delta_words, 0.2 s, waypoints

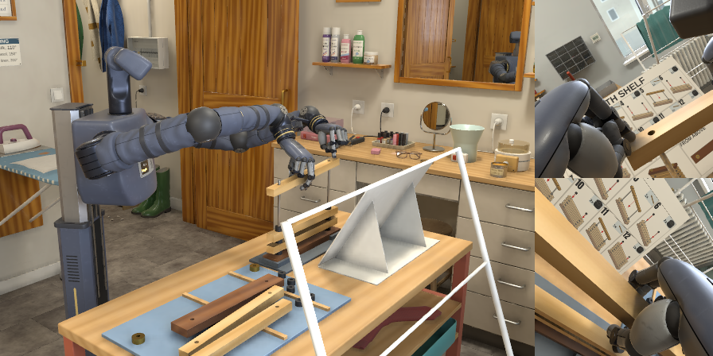R 95 470 1660, -11 98 -14, 78 0 -63, 22, tips 15 28 124, 24 64 125, 6 65 125, -10 41 64, -22 39 57. L 214 412 1803, 16 80 -57, -47 57 67, 0, tips 21 -44 80, 18 -48 125, 6 -44 74, -10 -40 66, -22 -39 60. Base. Camera 687, 0 26 97, 100 0 0

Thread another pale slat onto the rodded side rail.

R right 15 up 1 away 19 tipright 1 close 1t500501500i500500500m500500500r500500501l500500501 L right 0t500500500i499499500m500501501r500500500l500500500 B500500500
